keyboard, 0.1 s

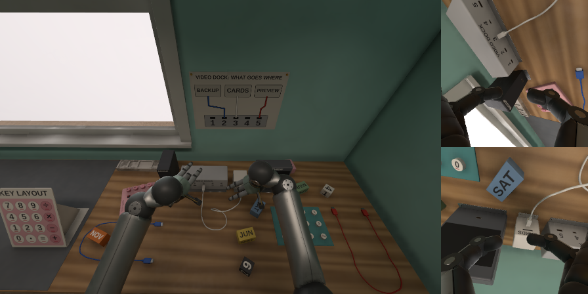R 138 657 419, 6 93 36, -98 13 -18, 32, tips 0 -26 129, 23 102 129, 0 24 131, -23 102 129. L -155 606 384, -6 83 55, -53 44 -73, 32, tips 0 26 128, 23 -102 129, 0 -24 130, -23 -103 129. Base. Head 0 44. Camera 1554, 0 70 72, 100 0 0

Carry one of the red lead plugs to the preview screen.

R> d9 f2 s8 q1 l1 L> x1
